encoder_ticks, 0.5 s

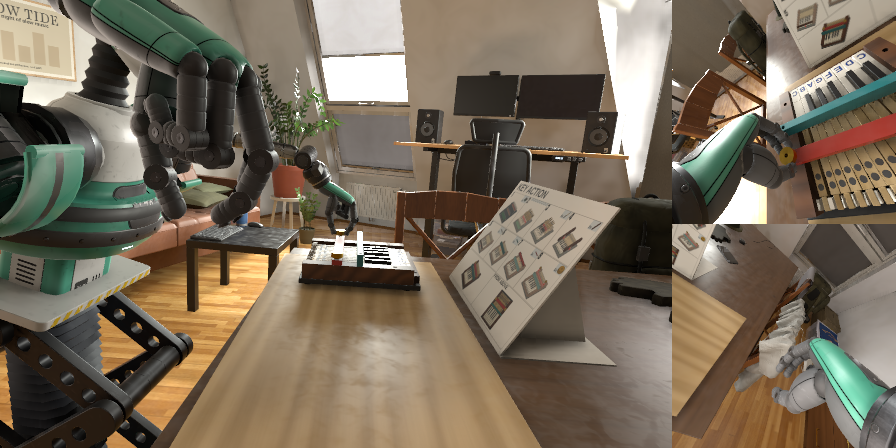R joints 145 97 -92 123 -90 91 -154, 419 -383 304, 1 0 -100, 100 -1 1, 22, tips 15 28 124, 24 65 125, 6 65 125, -10 40 66, -22 39 59. L joints 86 116 -82 117 79 -46 26, 409 535 93, -1 -1 -100, -95 -30 1, 20, tips 16 -28 125, 24 -64 125, 5 -62 125, -10 -43 56, -22 -42 51. Torso joints 160. Base. Camera 545 -659 352, -12 97 -20, 99 14 5
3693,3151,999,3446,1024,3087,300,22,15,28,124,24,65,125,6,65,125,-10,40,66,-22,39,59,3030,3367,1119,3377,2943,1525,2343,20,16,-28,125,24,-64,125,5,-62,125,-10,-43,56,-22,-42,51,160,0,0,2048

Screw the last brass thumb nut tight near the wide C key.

3692,3152,998,3447,1024,3086,300,22,14,28,124,24,65,125,6,65,125,-10,40,66,-21,39,59,3146,3273,1043,3135,3430,1360,1439,5,16,-39,122,23,-57,124,5,-57,123,-10,-43,56,-22,-42,51,161,0,0,2048
